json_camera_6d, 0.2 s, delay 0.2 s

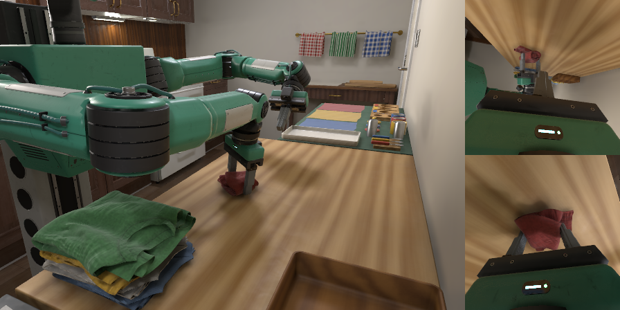R 18 70 836, -9 88 46, -51 -44 74, 68. L 142 -86 945, -33 83 -46, 91 13 -40, 0. Base. Camera 352, -1 -95 -32
{"right": {"position": [0.018, 0.070, 0.836], "rotation": [-0.854, 0.169, -0.492, -0.512, -0.440, 0.738], "gripper": 0.068}, "left": {"position": [0.142, -0.086, 0.945], "rotation": [0.273, 0.546, 0.792, 0.905, 0.133, -0.403], "gripper": 0.000}, "base": [0.000, 0.000, 0.000]}

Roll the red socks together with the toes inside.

{"right": {"position": [0.022, 0.072, 0.830], "rotation": [-0.854, 0.171, -0.492, -0.505, -0.504, 0.701], "gripper": 0.048}, "left": {"position": [0.142, -0.086, 0.945], "rotation": [0.273, 0.546, 0.792, 0.905, 0.133, -0.403], "gripper": 0.000}, "base": [0.000, 0.000, 0.000]}
